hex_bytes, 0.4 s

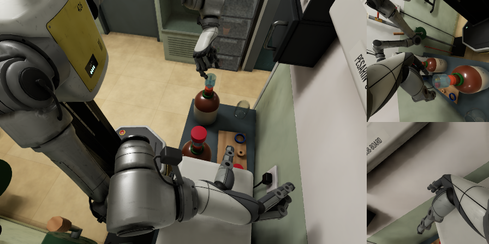R 137 345 109, 63 37 69, 73 3 -68, 104, tips 9 -10 133, 25 112 135, 7 113 135, -11 113 131. L 100 485 546, 44 84 -32, 67 -7 74, 33, tips 13 -16 134, 16 -84 135, 7 -47 80, -11 -44 71. Base. Camera 1474, -1 85 53, 100 2 0

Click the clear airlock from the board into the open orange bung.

8008008008008008000008008008008008008008008008008008008008067FC815800800800BC580F7C78017FF8458008008008007FF80080C800800800
